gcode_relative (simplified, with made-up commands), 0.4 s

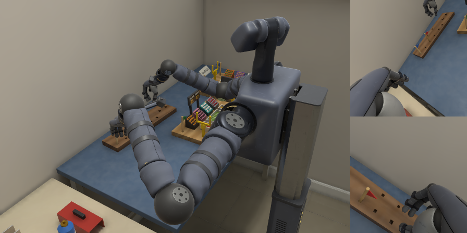R 642 -147 187, 2 -1 -100, 100 -7 2, 18, tips 15 30 124, 24 63 125, 6 63 125, -10 40 66, -21 40 59. L 381 330 322, 0 0 -100, -87 50 0, 96, tips 15 9 124, 21 -103 125, 4 -103 125, -12 -104 122, -27 -99 105. Base. Camera -245 1009 976, 46 -71 -53, -85 -52 -3

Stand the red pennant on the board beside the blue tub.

T1 G91 G1 X40.7 Y65.2 Z-30.3 A0.2 B1.2 C-1.5 S17.7
